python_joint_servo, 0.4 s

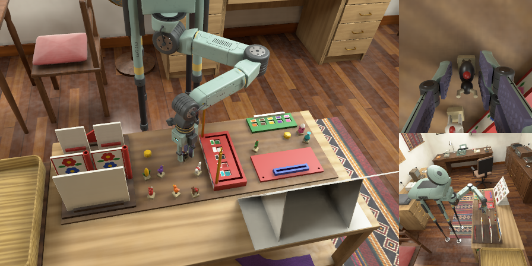R joints -63 90 91 122 91 89 82, 635 13 778, 0 0 -100, -62 79 0, 33. Torso joints 613. Base. Camera 1439 -100 1782, -66 14 -74, 15 99 5
arm.servo_j([-1.097, 1.576, 1.594, 2.134, 1.580, 1.551, 1.439])
arm.gripper.move(0.033)
torso.move(0.613)
base.move(0.000, 0.000, 0.000)

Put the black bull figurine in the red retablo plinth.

arm.servo_j([-1.098, 1.570, 1.607, 2.135, 1.594, 1.542, 1.438])
